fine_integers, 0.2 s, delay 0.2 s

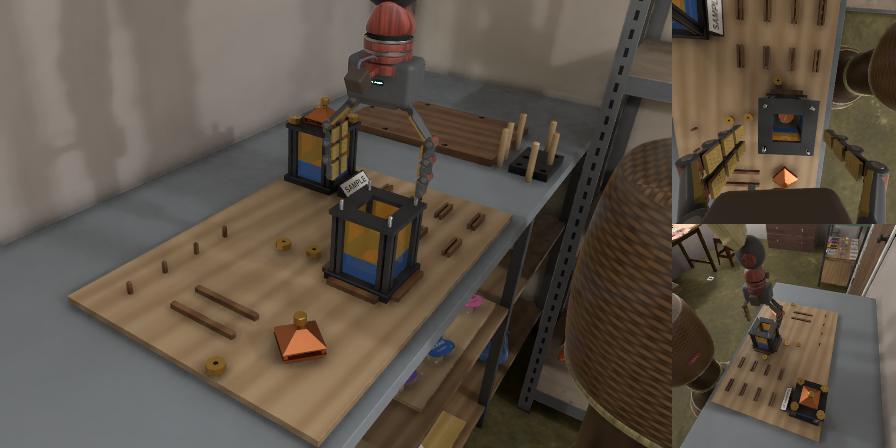R 441 245 173, -1 0 -100, -97 -25 1, 119. Camera -21 871 546, 56 -66 -50, -74 -67 5
44096,24539,17346,24781,-19206,-126,11872

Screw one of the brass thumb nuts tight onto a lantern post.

51017,26863,20374,27190,-15606,-111,7869
